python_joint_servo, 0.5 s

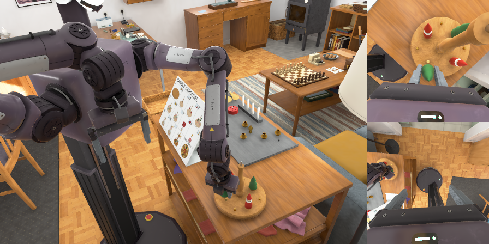R joints 164 47 -116 138 -75 54 -153, 292 -165 1242, 0 0 -100, -50 -87 0, 110. L joints 93 3 -131 83 -65 5 80, 458 93 863, 0 26 -97, 100 0 0, 31. Torso joints 815. Base. Camera 690 -515 1651, -43 70 -57, 88 47 -9
right.servo_j([2.856, 0.817, -2.026, 2.409, -1.312, 0.949, -2.676])
right.gripper.move(0.110)
left.servo_j([1.622, 0.056, -2.284, 1.443, -1.131, 0.088, 1.393])
left.gripper.move(0.031)
torso.move(0.815)
base.move(0.000, 0.000, 0.000)

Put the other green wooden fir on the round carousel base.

right.servo_j([2.856, 0.817, -2.027, 2.409, -1.312, 0.948, -2.677])
left.servo_j([1.604, 0.049, -2.293, 1.425, -1.119, 0.079, 1.379])
left.gripper.move(0.000)
base.move(0.000, 0.000, -0.001)
